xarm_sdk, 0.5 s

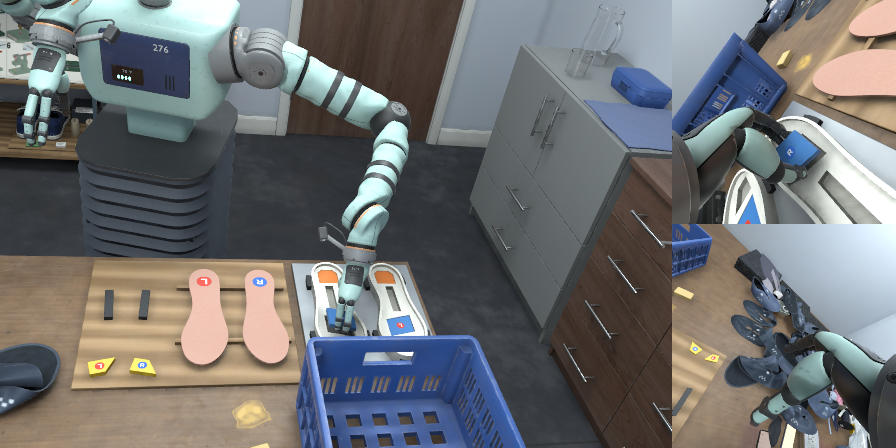R 496 -15 411, 0 0 -100, 100 0 0, 81, tips 13 -10 103, 18 89 104, 3 90 105. L 425 497 52, 0 0 -100, -100 -4 0, 41, tips 12 -11 105, 18 -64 105, 3 -65 105. Base. Camera 1394 432 961, -81 2 -58, -9 98 16
right.set_servo_cartesian([496.3, -15.0, 410.7, -179.9, -0.1, 89.9])
right.set_gripper_position(850)
right.move_thumb(12.6, -10.3, 103.3)
right.move_index(17.8, 89.0, 104.3)
right.move_middle(3.4, 89.6, 105.3)
left.set_servo_cartesian([425.2, 496.6, 52.3, -180.0, -0.3, -87.8])
left.set_gripper_position(437)
left.move_thumb(12.4, -10.8, 104.6)
left.move_index(17.8, -64.4, 105.3)
left.move_middle(3.4, -65.3, 105.2)
base.move(0.0, 0.0, 0.0)

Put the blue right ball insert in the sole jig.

right.set_servo_cartesian([496.0, -15.0, 410.9, -179.9, -0.1, 89.8])
left.set_servo_cartesian([425.5, 495.2, 49.8, -180.0, -0.1, -87.7])
left.set_gripper_position(281)
left.move_thumb(13.5, -16.5, 103.6)
left.move_index(17.6, -59.9, 104.7)
left.move_middle(3.4, -63.9, 104.4)
